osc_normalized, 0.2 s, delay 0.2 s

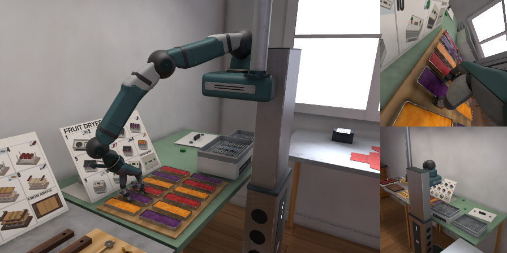R 307 364 27, -29 7 -96, -23 -97 0, 26, tips 16 19 124, 15 75 125, 6 44 68. Base. Camera -325 1082 548, 47 -84 -26, -87 -50 2

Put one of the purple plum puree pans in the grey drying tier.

[-0.019, -0.009, 0.133, 0.000, -0.001, 0.007, 0.77, 0.000, 0.000, 0.000, 0.000, 0.000, 0.000, 0.000, 0.000, -0.009, 0.000, 0.000, 0.000]
